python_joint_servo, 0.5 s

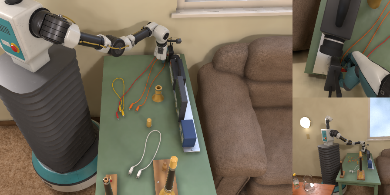R joints 45 16 42 15 -78 156, 611 -406 803, 71 14 -69, -67 -15 -72, 11, tips 17 28 106, 17 66 108, 6 43 74, -10 41 64, -21 39 59. Torso joints 380. Base. Camera -580 -967 1922, 56 33 -76, 52 -86 1
arm.servo_j([0.786, 0.279, 0.735, 0.256, -1.365, 2.716])
arm.gripper.move(0.011)
arm.move_thumb(0.017, 0.028, 0.106)
arm.move_index(0.017, 0.066, 0.108)
arm.move_middle(0.006, 0.043, 0.074)
arm.move_ring(-0.010, 0.041, 0.064)
arm.move_little(-0.021, 0.039, 0.059)
torso.move(0.380)
base.move(0.000, 0.000, 0.000)

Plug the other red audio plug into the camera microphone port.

arm.servo_j([0.510, 0.282, 1.236, 0.198, -1.498, 2.773])
arm.gripper.move(0.007)
arm.move_thumb(0.018, 0.030, 0.106)
arm.move_index(0.018, 0.064, 0.108)
arm.move_ring(-0.010, 0.040, 0.066)
